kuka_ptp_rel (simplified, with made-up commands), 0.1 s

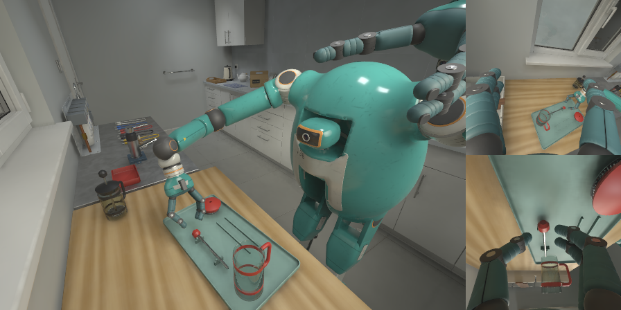R joints 63 44 -47 79 -92 81 29, 517 -128 69, -7 41 -91, -99 -17 0, 36, tips 0 -27 146, 12 26 147, -12 26 147. L joints 37 90 28 140 -98 71 -30, 398 246 517, 89 -33 -32, -27 -94 21, 126, tips 0 75 145, 12 -74 147, -12 -74 147. Torso joints 476. Base. Camera 645 387 546, -44 -78 -45, -86 50 -4

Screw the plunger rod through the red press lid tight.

R: PTP_REL {A1 -0.45, A2 -0.93, A3 -0.57, A4 -0.69, A5 -0.70, A6 -0.95, A7 -0.20}
R: GRIP(35.7)
